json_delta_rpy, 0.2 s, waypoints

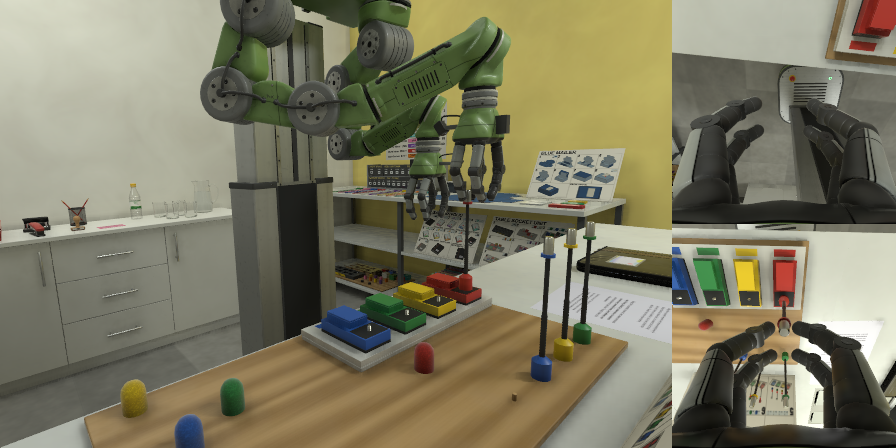R 420 17 987, 0 0 -100, 6 100 0, 18, tips 19 -17 147, 18 17 146, -18 16 146, -18 -16 146. L 221 180 916, 0 0 -100, -4 -100 0, 49, tips 18 33 147, 18 -32 147, -18 -32 147, -18 32 147. Base. Camera 727 -676 1057, -68 71 -17, 72 69 -3

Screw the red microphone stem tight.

{"right": {"position": {"x": -1.9, "y": 9.6, "z": -0.4}, "rotation": {"roll": 0.0, "pitch": 0.0, "yaw": 30.5}, "grip": 0.15, "thumb": {"thumb_x": 0.1, "thumb_y": 0.0, "thumb_z": 0.0}, "index": {"index_x": 0.0, "index_y": 1.0, "index_z": -0.3}, "middle": {"middle_x": 0.0, "middle_y": 0.3, "middle_z": 0.1}, "ring": {"ring_x": 0.0, "ring_y": -0.3, "ring_z": 0.1}}, "left": {"thumb": {"thumb_x": 0.0, "thumb_y": 0.4, "thumb_z": 0.5}, "index": {"index_x": 0.0, "index_y": 0.1, "index_z": 0.3}, "middle": {"middle_x": 0.0, "middle_y": 0.1, "middle_z": 0.3}, "ring": {"ring_x": 0.0, "ring_y": -0.1, "ring_z": 0.3}}, "base": {"forward": 0.1, "left": 0.1, "turn_left": 0.0}}
